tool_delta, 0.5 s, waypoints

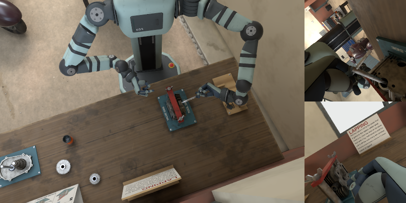R -28 1234 456, 97 17 -16, -16 1 -99, 0, tips 17 37 67, 15 40 104, 5 37 62, -8 34 55. L 190 1194 414, -91 27 -31, 29 -11 -95, 0, tips 12 -52 97, 18 -35 103, 4 -24 94, -9 -37 46. Base. Camera 1335, -2 95 31, 100 2 0

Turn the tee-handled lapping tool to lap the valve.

R500499500t500500500i500499500m500500500r500500500 L511479496500501632500t506481485i496514491m500501499r500501500 B500500500
